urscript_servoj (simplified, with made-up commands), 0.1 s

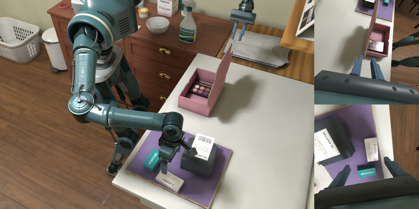R joints 47 70 -46 81 -104 91 19, 447 -505 125, -1 0 -100, -23 -97 0, 97. L joints 91 26 -89 43 -54 88 -84, 605 152 255, -12 -58 -80, -98 19 0, 24. Torso joints 453. Base. Camera 560 -1064 1027, -19 66 -73, 96 27 -1
right: servoj([0.8246, 1.2195, -0.8105, 1.4120, -1.8087, 1.5845, 0.3298])
right: rq_move(31)
left: servoj([1.5887, 0.4471, -1.5531, 0.7532, -0.9455, 1.5324, -1.4623])
left: rq_move(200)
set_torso([0.453])
set_base([0.000, 0.000, 0.0000])

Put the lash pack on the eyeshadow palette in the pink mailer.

right: servoj([0.8326, 1.2169, -0.8065, 1.3625, -1.8218, 1.5869, 0.3810])
left: servoj([1.5886, 0.4468, -1.5531, 0.7519, -0.9454, 1.5331, -1.4632])
set_base([0.000, 0.000, 0.0003])
